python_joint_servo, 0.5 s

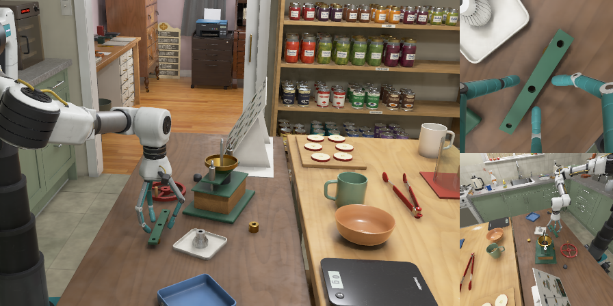R joints 71 54 -98 119 68 -75 -103, 474 -218 25, 0 0 -100, -99 14 0, 54, tips 0 -35 199, 29 16 199, -28 16 199. Torso joints 476. Base. Camera 564 -1395 700, 8 93 -37, 100 -8 3
arm.servo_j([1.245, 0.945, -1.718, 2.077, 1.188, -1.317, -1.799])
arm.gripper.move(0.054)
arm.move_thumb(0.000, -0.035, 0.199)
arm.move_index(0.029, 0.016, 0.199)
arm.move_middle(-0.028, 0.016, 0.199)
torso.move(0.476)
base.move(0.000, 0.000, 0.000)

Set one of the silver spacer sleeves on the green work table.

arm.servo_j([1.350, 0.979, -1.636, 2.161, 1.322, -1.436, -1.750])
arm.gripper.move(0.045)
arm.move_thumb(0.000, -0.031, 0.199)
arm.move_index(0.027, 0.016, 0.199)
arm.move_middle(-0.028, 0.015, 0.199)
